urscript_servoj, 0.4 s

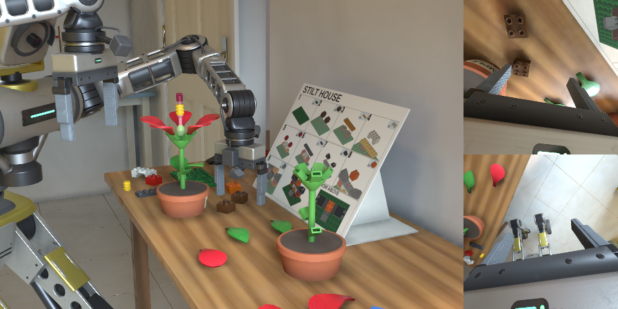R joints 143 42 -111 104 -49 98 -123, 362 -177 280, 0 0 -100, 0 -100 0, 110. L joints 115 41 -125 97 -72 71 -60, 468 215 47, 0 -1 -100, 96 -28 0, 107. Torso joints 220. Base. Camera 939 -956 475, -37 89 -26, 92 38 -2
servoj([2.4967, 0.7319, -1.9347, 1.8077, -0.8609, 1.7090, -2.1429]) # right
rq_move(0) # right
servoj([2.0122, 0.7154, -2.1821, 1.6897, -1.2537, 1.2332, -1.0400]) # left
rq_move(7) # left
set_torso([0.220])
set_base([0.000, 0.000, 0.0000])

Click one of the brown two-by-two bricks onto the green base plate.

servoj([1.9316, 0.8779, -2.0806, 1.6366, -1.0528, 1.2240, -1.2512]) # left
rq_move(173) # left
set_base([0.000, 0.000, 0.0002])
